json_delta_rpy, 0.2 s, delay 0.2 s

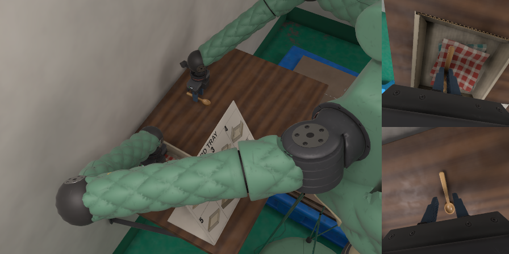R 787 -54 32, 0 0 -100, 30 -95 0, 35. L 607 324 55, 0 -1 -100, 28 -96 1, 9. Base. Camera -150 799 1534, 45 -39 -81, -66 -75 -1

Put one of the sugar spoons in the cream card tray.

{"right": {"position": {"x": 0.0, "y": -0.3, "z": -4.6}}, "left": {"position": {"x": 0.2, "y": -0.4, "z": -8.2}, "rotation": {"roll": -0.1, "pitch": 0.1, "yaw": -0.4}, "grip": 0.05}}
